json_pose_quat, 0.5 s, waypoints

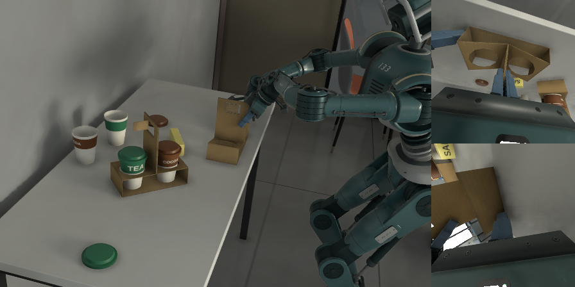R 518 -148 21, 13 78 -62, -11 -61 -79, 0. L 534 -31 109, 50 -9 -86, 16 99 -1, 3. Base. Camera 579 1605 900, 2 -88 -48, -99 -7 9
{"right": {"position": [0.518, -0.148, 0.021], "rotation": [0.436, -0.896, 0.079, -0.034], "gripper": 0.000}, "left": {"position": [0.534, -0.031, 0.109], "rotation": [0.264, 0.075, 0.961, -0.025], "gripper": 0.003}, "base": [0.000, 0.000, 0.000]}

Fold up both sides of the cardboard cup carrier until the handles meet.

{"right": {"position": [0.518, -0.152, 0.021]}, "left": {"position": [0.534, -0.030, 0.138], "rotation": [0.263, 0.075, 0.962, -0.024], "gripper": 0.001}}
